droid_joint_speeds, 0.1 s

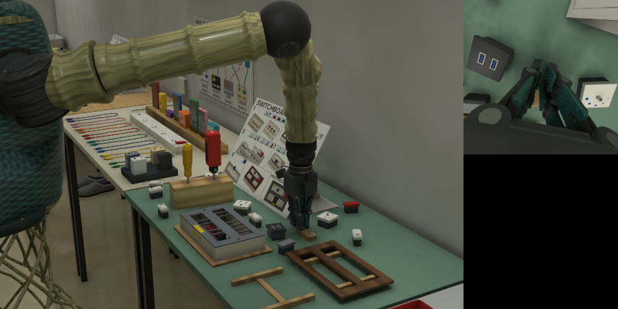R joints 110 39 30 98 -75 -43 -34, 736 -336 35, 0 0 -100, 98 -22 0, 8. Torso joints 831. Base. Camera -431 -1473 789, 60 73 -32, 77 -64 -2

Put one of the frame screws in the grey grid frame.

[0.08, 0.01, -0.01, 0.04, 0.03, -0.05, -0.01, 1.00, 0.002, 0.000, 0.000, 0.00]
